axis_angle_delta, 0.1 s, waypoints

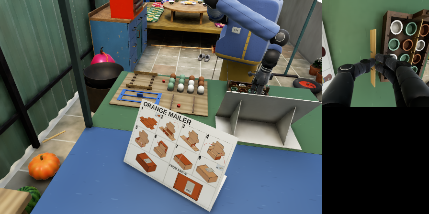R 670 245 913, -16 -7 -98, -94 -30 18, 0, tips 0 -11 176, 15 9 178, -15 10 178. Base. Camera 1940 287 1604, -71 -39 -59, -50 87 3

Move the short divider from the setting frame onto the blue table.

position: 1.9 0.7 -3.1; rotation: -0.78 0.62 -0.10 1.1; thumb: 0.0 0.4 -0.2; index: 0.0 -0.4 -0.2; middle: 0.0 -0.3 -0.1
